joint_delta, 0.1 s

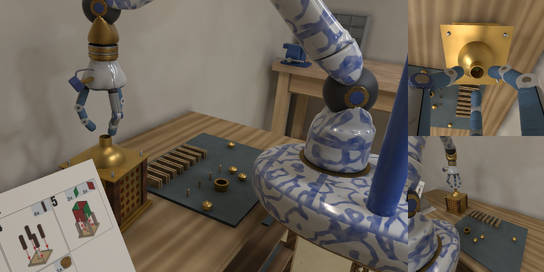R joints -26 35 9 83 -7 62 56, 509 278 235, 2 0 -100, 94 -33 2, 42, tips 0 -29 146, 25 15 147, -25 15 146. Torso joints 577. Base. Camera -58 820 542, 46 -80 -39, -85 -52 6

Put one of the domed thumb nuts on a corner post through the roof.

R501495500501501504499498t500502500i498499500m501499500 B500500500
